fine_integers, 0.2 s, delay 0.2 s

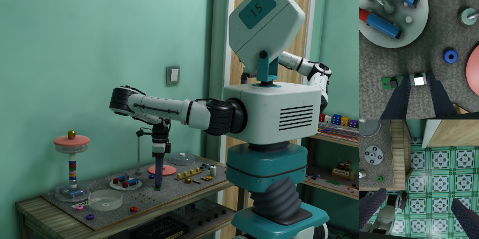R 420 -320 317, 0 0 -100, 0 -100 0, 128. L 434 195 25, 1 0 -100, 78 -63 0, 34. Base. Camera -855 1059 621, 78 -58 -21, -59 -81 3
42018,-32023,31658,-31401,5,-22,12800,43361,19540,2523,28334,13523,84,3378,0,0,0

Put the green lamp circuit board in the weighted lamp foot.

42019,-32023,31657,-31397,3,-18,12800,43375,19550,2522,28311,13572,82,0,-14,2,0
